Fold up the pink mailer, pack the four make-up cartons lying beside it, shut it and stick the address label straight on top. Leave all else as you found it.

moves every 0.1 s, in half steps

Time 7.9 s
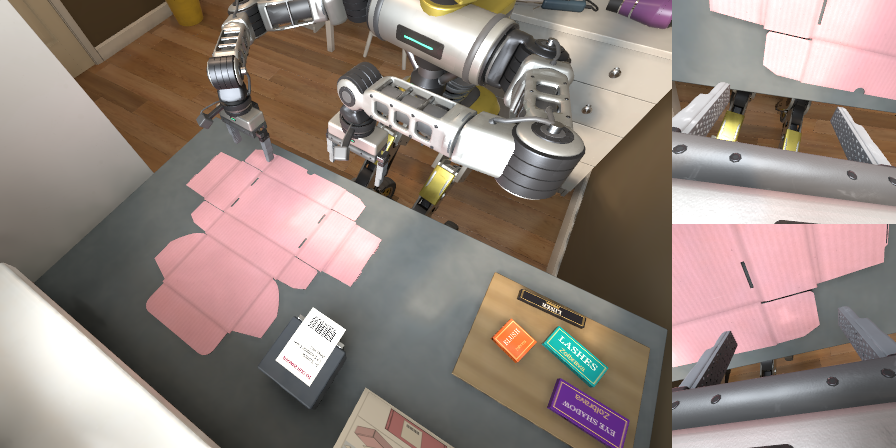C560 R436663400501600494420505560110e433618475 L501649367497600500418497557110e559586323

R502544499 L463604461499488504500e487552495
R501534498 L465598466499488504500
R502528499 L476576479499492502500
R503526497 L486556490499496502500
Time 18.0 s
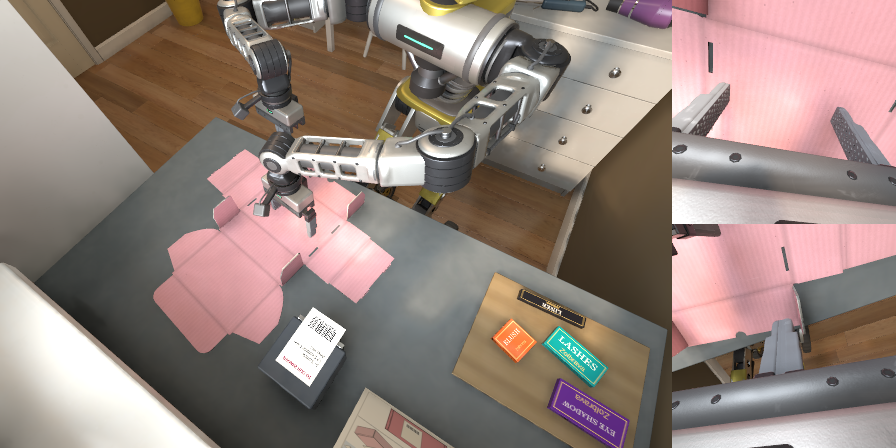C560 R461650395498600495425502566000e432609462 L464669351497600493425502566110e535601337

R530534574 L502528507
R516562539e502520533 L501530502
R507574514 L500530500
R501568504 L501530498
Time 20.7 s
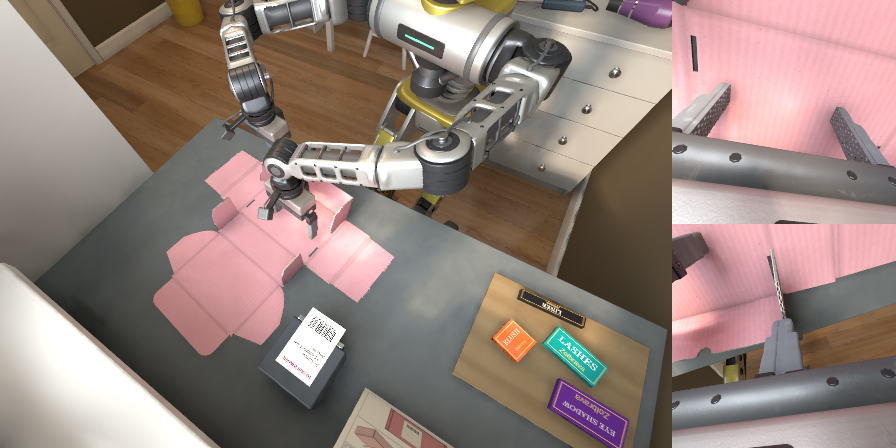C560 R452656389506600507425500566000e433610455 L464674352495600494424500565109e535604337

R472488472
R480456480500500500500
R461448459492500506500
R438462430487500511500
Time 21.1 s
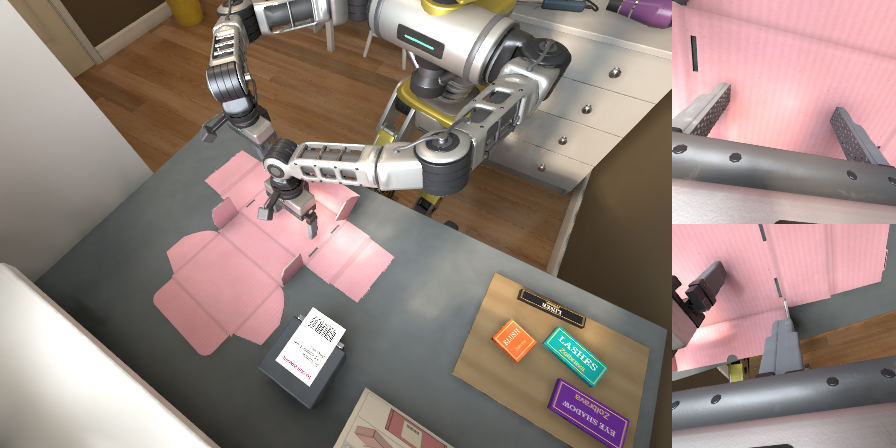C560 R446649382506600506425500566000e434607449 L464674352495600494424500565109e535604337

R424482412484500514500
R419498406481500516500
R415506405481500516500
R415508405481500518500
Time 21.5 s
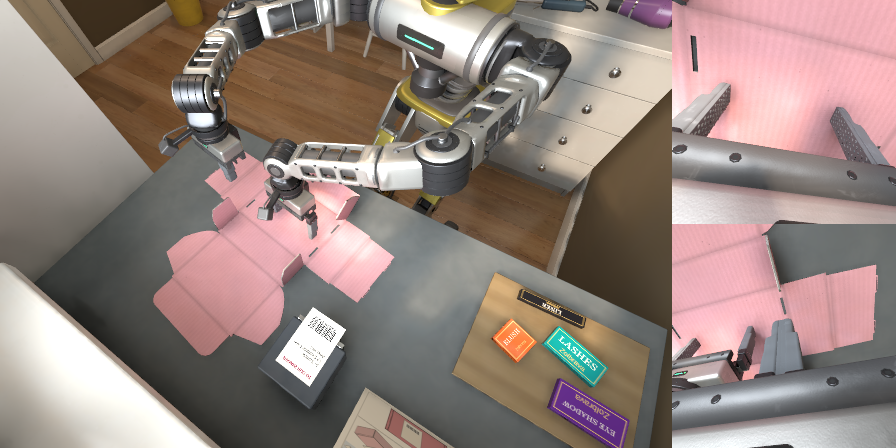C560 R429646363495600494425501566000e439604437 L464674352495600494424500565109e535604337

R420518411481500518500
R430534422483500516500
R454558448489500512500
R479576476
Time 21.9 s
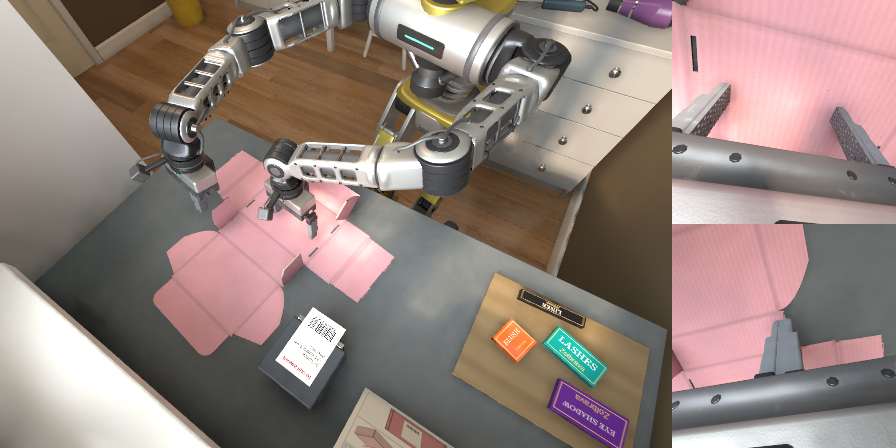C560 R416653347485597483425500566000e445605425 L464674352495600494424500565109e535604337

R491580494
R498568499
R503542505
R509522513
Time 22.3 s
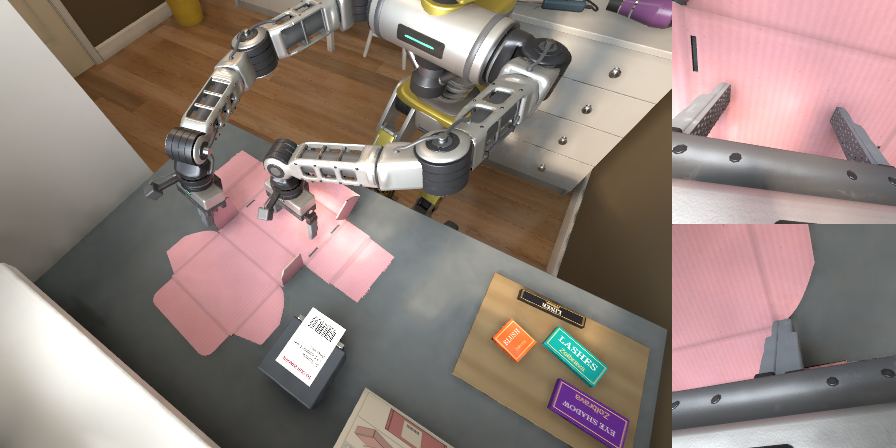C560 R415664347483597481425500566000e446611426 L464674352495600494424500565109e535604337

R514510516
R517498521
R522488525
R525484529503500497500
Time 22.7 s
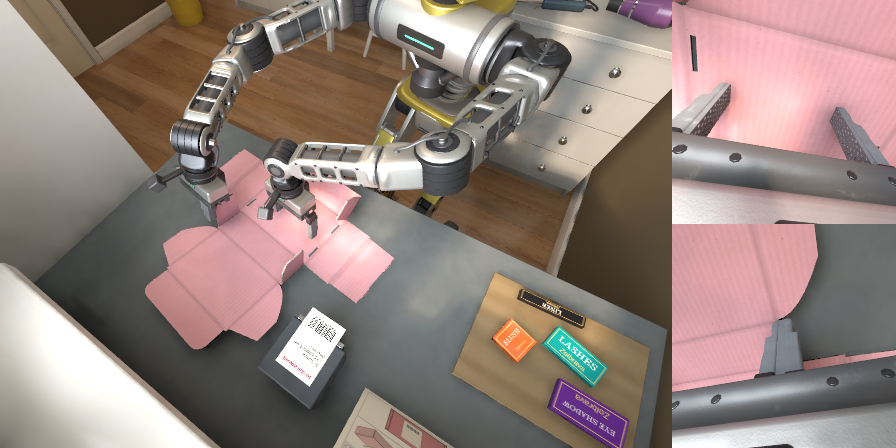C560 R417661349482596480425500566000e442610431 L464674352495600495425500566109e535604337

R530484535
R533488538503498497500
R534494542
R538502545502500499500
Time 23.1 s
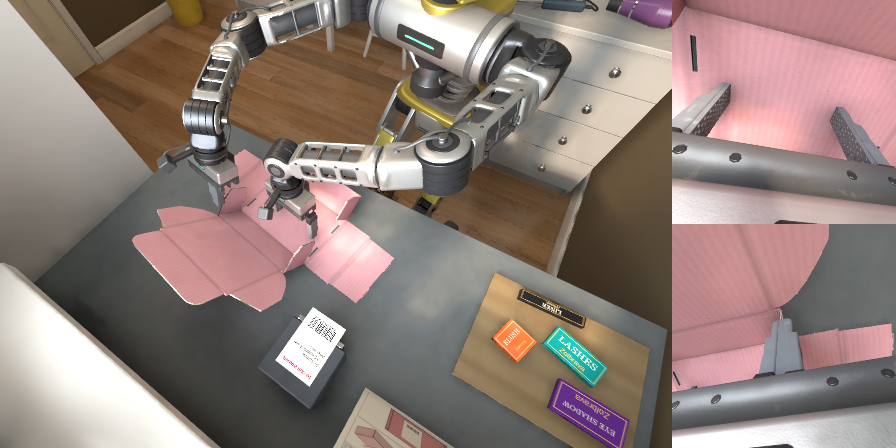C560 R422656355482596479424500565000e438609440 L464674352495600495425500566109e535604337

R538512545
R536522545
R526530534
R517534523
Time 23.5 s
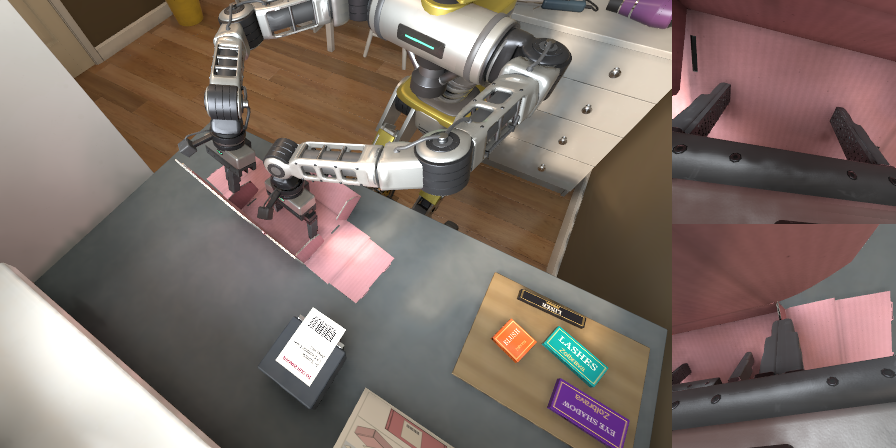C560 R431656365482596478425501566000e435609448 L464674352495600494425500566109e535604337

R507532512
hold
hold
R494524498502500501500
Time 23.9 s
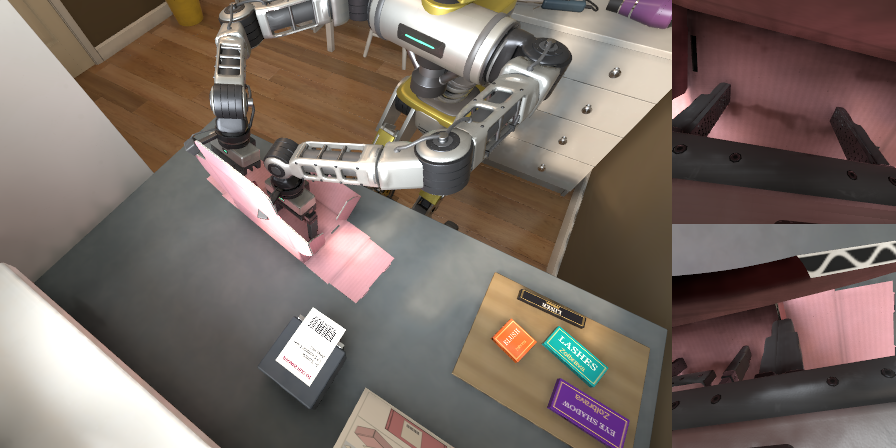C560 R432657366482596479425501566000e435610449 L464674352495600494425500566109e535604337

hold
hold
L504500499497498495460
L508468500497498495460e500470500
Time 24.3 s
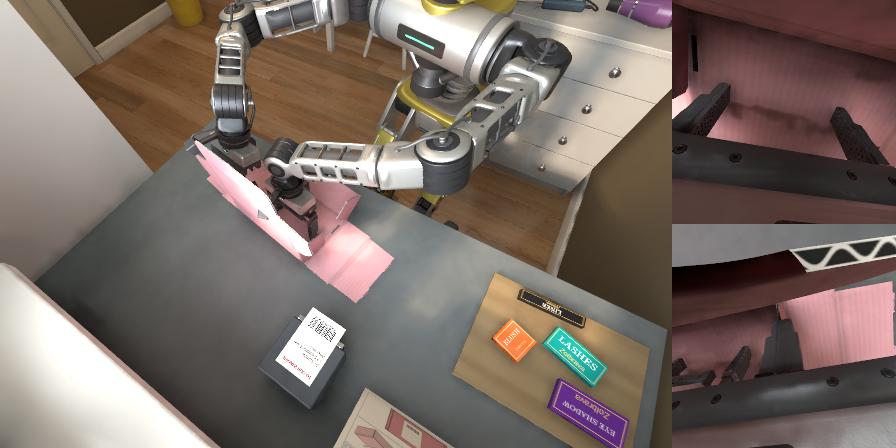C560 R432657366482596479424500565000e434610449 L465673352496600494425501566106e535603337

L514432502499498498460
L520416501501492498460
L527434501502466501464
L533454500504436501500
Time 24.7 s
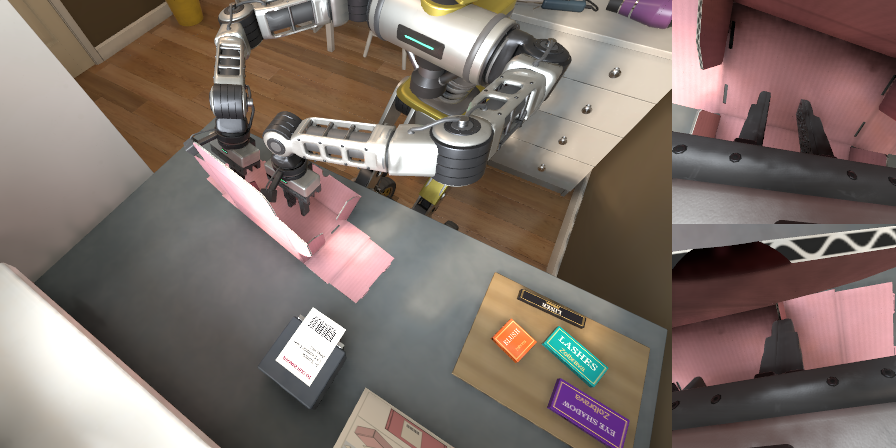C560 R432657366482596479424500565000e434610449 L468659353497600493421501561030e539594334

L541466501506422502500
L545470502506420502500
L548472500506420502500
L550472499506420502500e542470480
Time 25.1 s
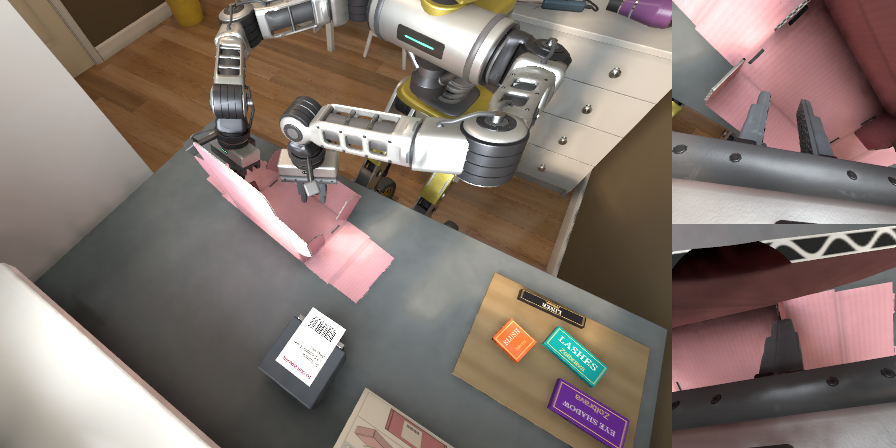C560 R432657366482596479424500565000e434610449 L479650353498600496400498500030e547588329

L550476499506420500500e544470483
L550480499504420499500
L549498496504420499500
L543518493504424499500
